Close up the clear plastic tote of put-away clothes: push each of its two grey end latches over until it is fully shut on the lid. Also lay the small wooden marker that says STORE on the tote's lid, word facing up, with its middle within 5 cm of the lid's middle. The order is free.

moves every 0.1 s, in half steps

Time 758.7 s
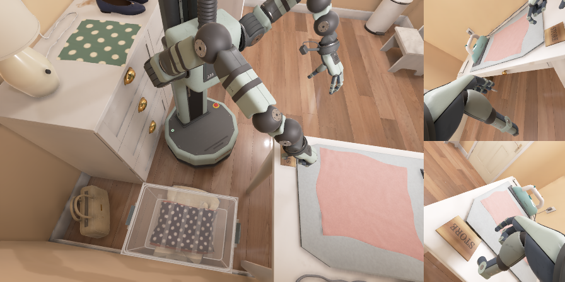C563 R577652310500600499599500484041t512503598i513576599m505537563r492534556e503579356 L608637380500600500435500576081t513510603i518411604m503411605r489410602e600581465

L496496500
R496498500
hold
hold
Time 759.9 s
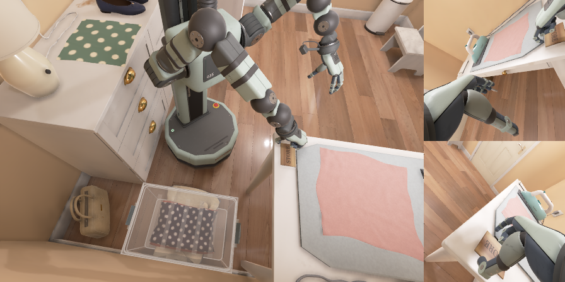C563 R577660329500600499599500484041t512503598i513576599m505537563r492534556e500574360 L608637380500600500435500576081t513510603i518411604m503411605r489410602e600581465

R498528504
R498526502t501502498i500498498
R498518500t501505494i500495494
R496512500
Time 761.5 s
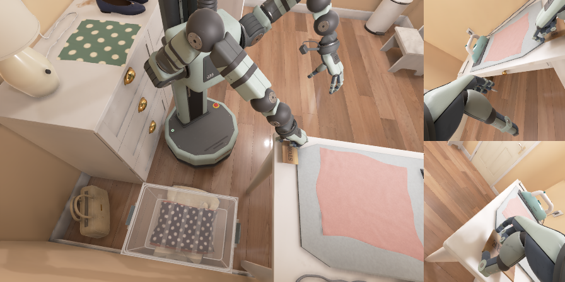C563 R577659329500600499599500484031t513510591i513570593m505537556r492534550e499574360 L608637381500600500435500576081t513510603i518411604m503411605r489410602e600581465

R498484500
Rm500501499r500501498
hold
R498498500
R494498498
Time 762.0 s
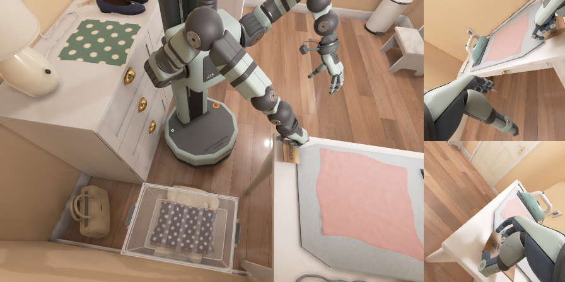C563 R577658329500600499599500484031t513510591i513570593m505538554r492535548e498573360 L608637380500600500435500576081t513510603i518411604m503411605r489410602e600581465

R476496490500506500500
R454494479500514500500
R431490465500524500500
R415490456500530500500
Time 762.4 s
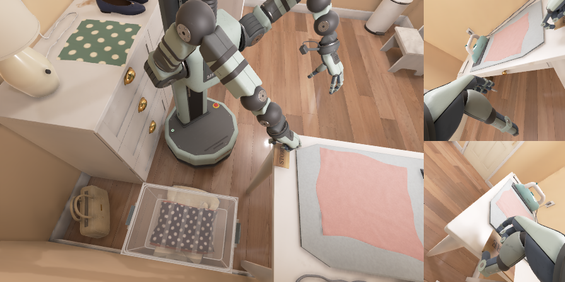C563 R566656323500600500596500472031t513510591i513570593m505538554r492535548e493570360 L608637381500600500435500576081t513510603i518411604m503411605r489410602e600581465

R405494450500534500500
R403500450500536500500
R403508448500538500500
R407516450500538500500
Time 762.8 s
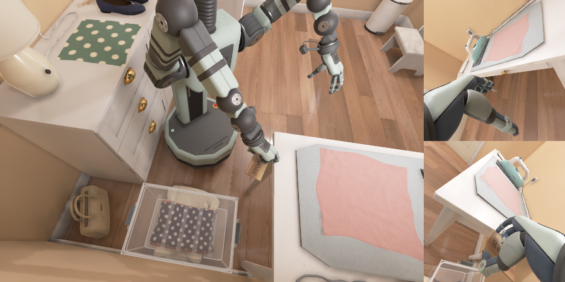C563 R546657312500600500585500447031t513510591i513570593m505538554r492535548e483565361 L608637381500600500435500576081t513510603i518411604m503411605r489410602e600581465

R409524450500536500500
R411532450500536500500
R415540452500538502500
R419548452500538502500
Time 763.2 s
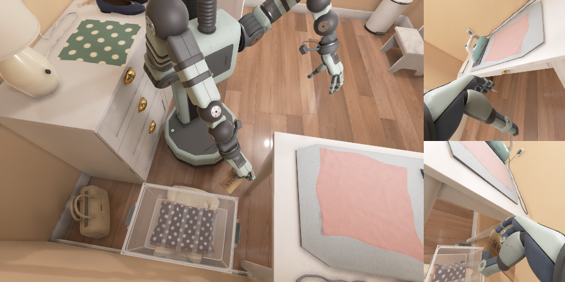C563 R530664303500600500570500429031t513510591i513570593m505538554r492535548e478565357 L608637380500600500435500576081t513510603i518411604m503411605r489410602e600581465

R423556452500538500500
R425564455500538500500
R429570457498536502500
R433576459498536502500
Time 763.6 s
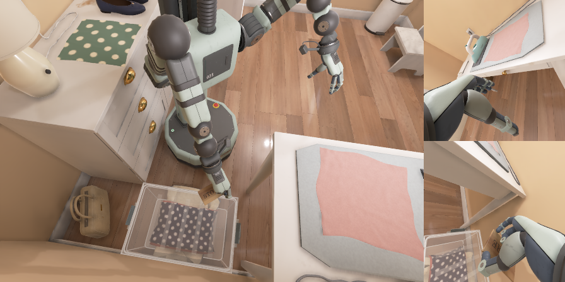C563 R514677293500600500548500412031t513510591i513570593m505538554r492535548e479571348 L608637380500600500435500576081t513510603i518411604m503411605r489410602e600581465

R437578459500536500500
R439578459500536500500
R437578459498534500500
R439578459498534500500
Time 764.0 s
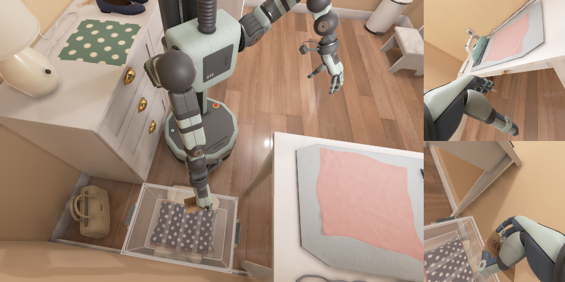C563 R500696283500600500521500402031t513510591i513570593m505538554r492535548e482582336 L608637380500600500435500576081t513510603i518411604m503411605r489410602e600581465

R437578459500536500500
R439578461500536500500
R441576463498534500500
R447570465498530500500
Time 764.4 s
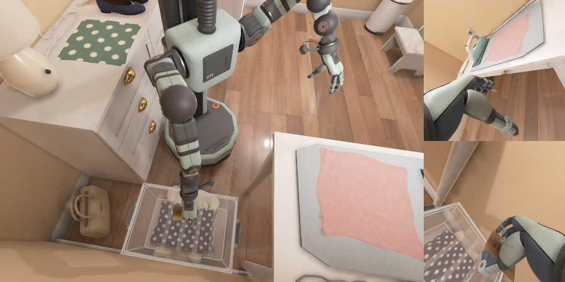C563 R487713274500600500495500400031t513510591i513570593m505538554r492535548e483598325 L608637380500600500435500576081t513510603i518411604m503411605r489410602e600581465

R457554471500524500500
R470536481500516502500
R486516492500508500500t498503500i501495499r500501500
hold
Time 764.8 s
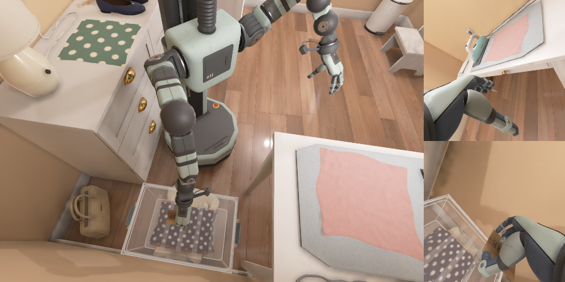C563 R482720271500600500485500401032t512510592i513570593m505538554r492535548e482606321 L608637380500600500435500576081t513510603i518411604m503411605r489410602e600581465

R498498502
R500498502498500502500
hold
R500498502500500500500t501504499
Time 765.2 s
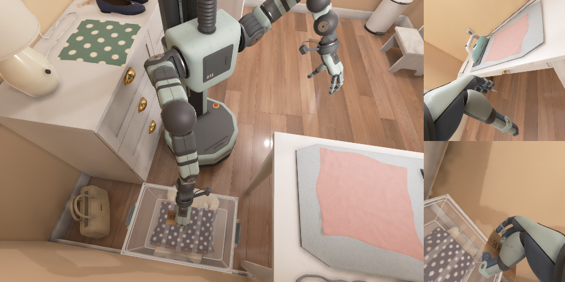C563 R482720271499600499485499401032t511509592i513570592m505538554r492536548e482607321 L608637380500600500435500576081t513510603i518411604m503411605r489410602e600581465

hold
hold
hold
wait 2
R502500500
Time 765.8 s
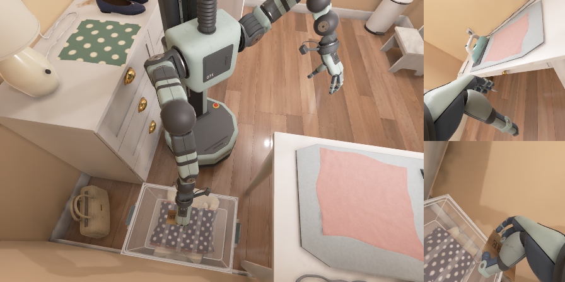C563 R482719271500600500485500401032t512509592i513570592m505538554r492536548e482606321 L608637380500600500435500576081t513510603i518411604m503411605r489410602e600581465

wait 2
R500498502
hold
R498500502 L498502502
R498508502e500512500 L498510502e502510496
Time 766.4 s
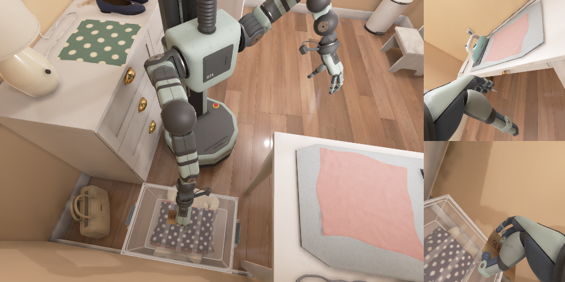C563 R482720271500600500485500401032t512509592i513570592m505538554r492536548e482607321 L608637380500600500435500576081t513510603i518411604m503411605r489410602e600581465

R498522500e500524500 L500520502e502522496
R500532500e502536500 L500532502e500534498
R500542500e502544500 L500542500e500540498
R500550502e502552498 L498550502e502546496
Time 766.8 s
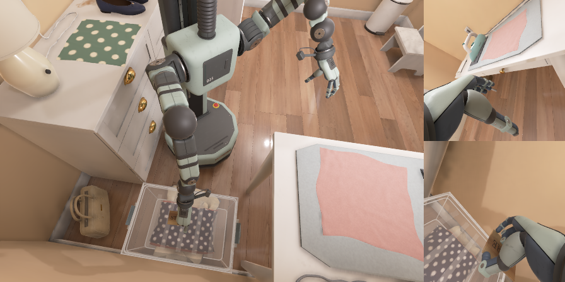C563 R482727271500600500485500401032t512509592i513570592m505538554r492536548e482614321 L608644380500600500435500576081t513510603i518411604m503411605r489410602e600588465

R500552502e502554496 L498552502e504546496
R500542500e500546498 L498544502e502542496
R498538500e500542500 L498538502e500540498
R498538502e500542500 L498538502e500542498
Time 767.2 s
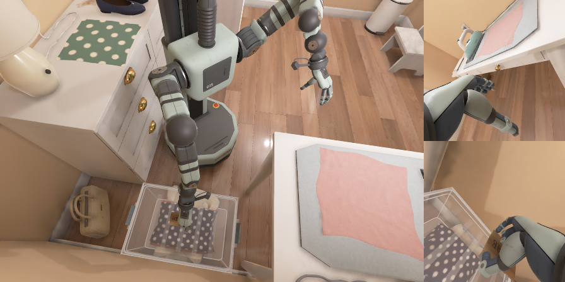C563 R482737271500600500485500401032t512509592i513570592m505538554r492536548e482623320 L608654380500600500435500576081t513510603i518411604m503411605r489410602e600597465

R498542502e502544500 L500542502e500542496
R500538500e502542500 L500540500e500540496
R500540500e502544500 L500540500e500540498
R500538500e500542500 L498536502e500542498
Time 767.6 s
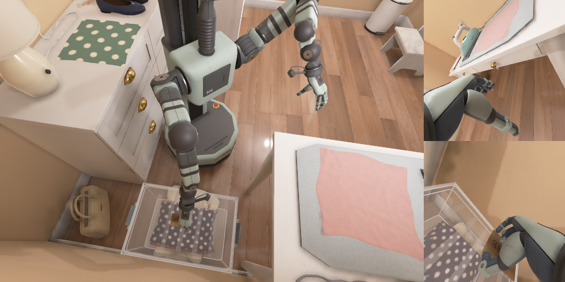C563 R482746271500600500485500401032t512509592i513570592m505538554r492536548e482632320 L608663380500600500435500576081t513510603i518411604m503411605r489410602e600606465

R500538502e500542500 L498538502e500542498
R500542502e500544500 L498542502e502542498
R500538500e500542500 L500540502e500540498
R498538500t501504499e500542500 L500538500e500540498
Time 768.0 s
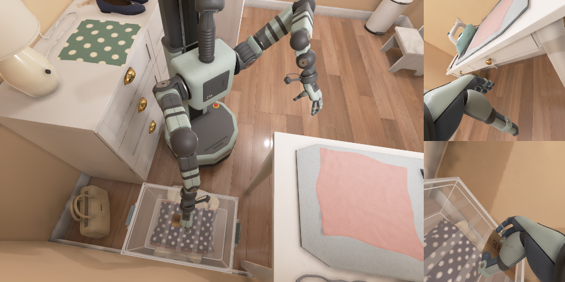C563 R482755271500600500485500401032t512509592i513570592m505538554r492536548e482641320 L608672380500600500435500576081t513510603i518411604m503411605r489410602e600615465

R498538500e500542500 L498538500e500540498
R500542502e502544500 L498542502e502542498
R500540500e502542500 L500540502e500542498
R500534500e500538502 L500534502e498540498
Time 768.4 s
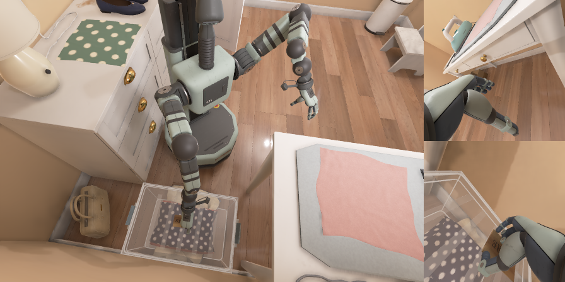C563 R482763271500600500485500401031t514510592i513570592m505538554r492536548e482650320 L608681380500600500435500576081t513510603i518411604m503411605r489410602e600624465

R498524500e498530504 L498524502e496536498
R498512502 L498514502e498522498
R500504502
L500500500
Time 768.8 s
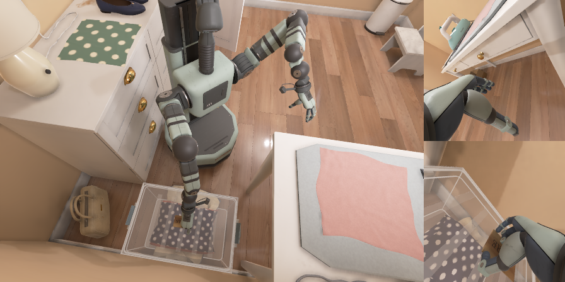C563 R482767271500600500485500401031t514510592i513570592m505538554r492536548e482654321 L608684381500600500435500576081t513510603i518411604m503411605r489410602e600629465

hold
hold
hold
R498518500t500506499i500493499
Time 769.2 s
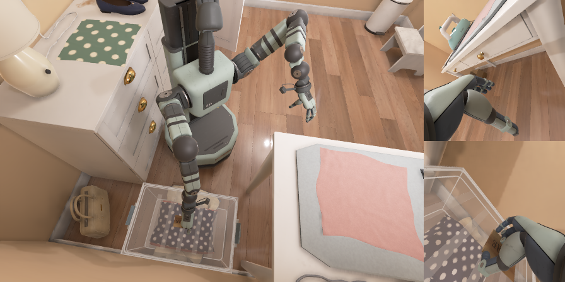C563 R482767271500600500485500401031t514510592i513570592m505538554r492536548e482654321 L608684380500600500435500576081t513510603i518411604m503411605r489410602e600629465

R498538498t501515497i502485496m500500501r500500501
R498550496t502524494i504476491
R498548496t502526492i505473489m500500499r500500499
R500536498500502498500t501527490i504473487
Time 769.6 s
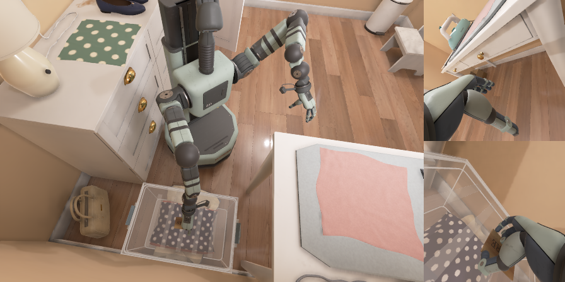C563 R482776270500600500485500401031t514510593i515570593m505538555r492536549e483663319 L608684380500600500435500576081t513510603i518411604m503411605r489410602e600629465

R500526500
R500518500t501527489m500500499
R498516502t500522493i504479492
R500506500t499508498i501492498
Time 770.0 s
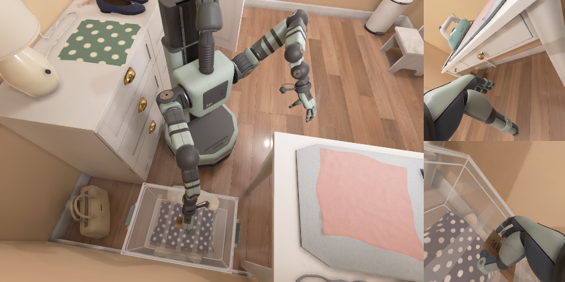C563 R482781270500600500484500401030t516511594i513570592m505538553r492536547e483667318 L608684380500600500435500576081t513510603i518411604m503411605r489410602e600629465

R500496500t499500500i500500501m500500501
R500490500t498499500i500501501
R498486502t498499500i500502502
Rt500497500i500502503m500500501r500500501
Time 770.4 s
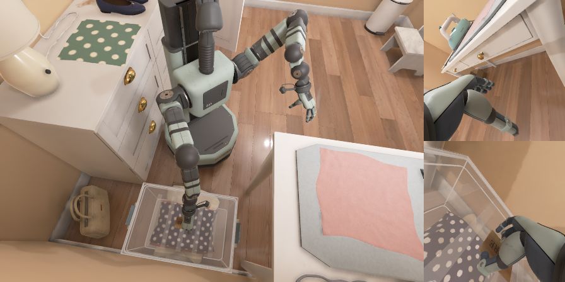C563 R482779270500600500484500401032t514509594i513571594m505538554r492536547e483666318 L608684380500600500435500576081t513510603i518411604m503411605r489410602e600629465

R500494500t499494503i500505506m500499504r500499504
R500498500t499490507i500508509m500500505r500498505
Rt500491509i501507509m500500505r500498505
Rt499495507i500504505m500500504r500499504
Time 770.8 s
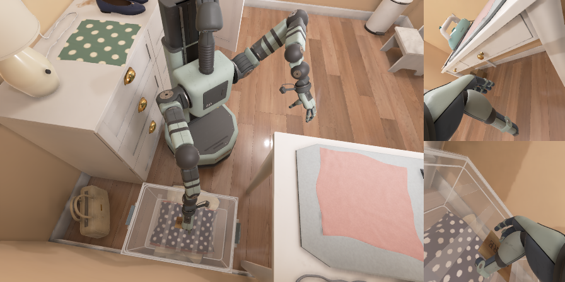C563 R482779270500600500484500401047t513499602i513581604m505537560r492534553e483665318 L608684380500600500435500576081t513510603i518411604m503411605r489410602e600629465

R500498500t500499503i500500501m500499503
R500486500t500499501
R500472500t500499500m500500501r500500501
R500454502
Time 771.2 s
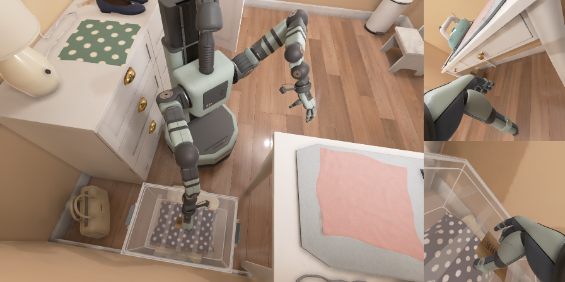C563 R482776270500600500484500401047t513498604i513580605m505536562r492533555e483663318 L608684380500600500435500576081t513510603i518411604m503411605r489410602e600629465

R508442500500496500500
R538446495496486500500
R570460489494476500500
R594482486492470498500
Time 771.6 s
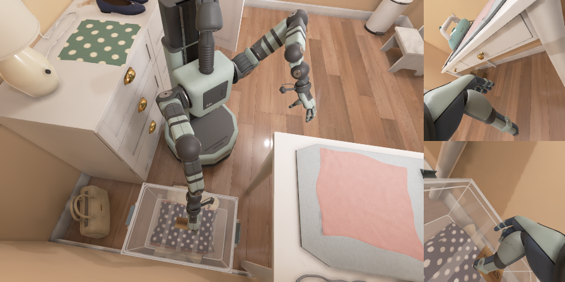C563 R490766269500600498493498400048t513498604i513580605m505537562r492533555e485654321 L608684380500600500435500576081t513510603i518411604m503411605r489410602e600629465

R604500484492468496500
R604510484490466498500
R604510484490466498500
R604510484490466498500
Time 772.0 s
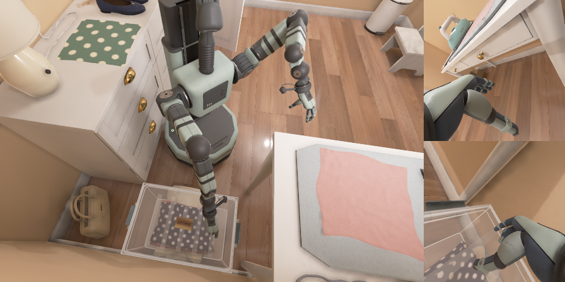C563 R515767265504600491521490403048t513498604i513580605m505537562r492533555e493659324 L608685380500600500435500576081t513510603i518411604m503411605r489410602e600629465

R606510484492464496500
R606510484490464496500
R604508484490466498500
R598510486490468498500
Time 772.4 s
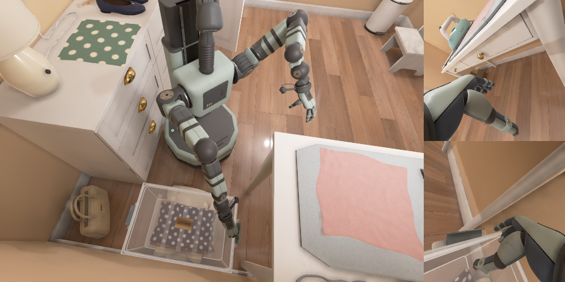C563 R538770261508599486544484412048t513498604i513580605m505537562r492533555e500669326 L608685380500600500435500576081t513510603i518411604m503411605r489410602e600629465

R590508486492470496500
R570506489494476498500
R548502493496484498500
R524500496496492498500
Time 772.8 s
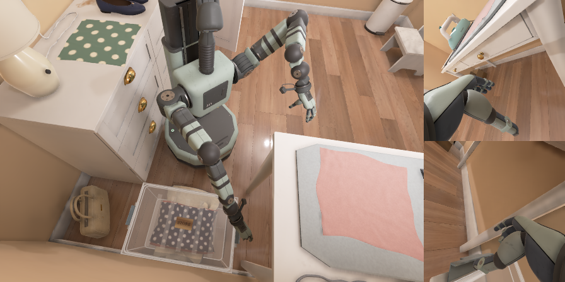C563 R551771259512598484557480420048t513498604i513580605m505537562r492533555e503678327 L608685380500600500435500576081t513510603i518411604m503411605r489410602e600629465

hold
R500498500
hold
Ri500501500
Rt513508501i501507498m500500505r500500501
Rt538529496i504521492m499509527r500499513
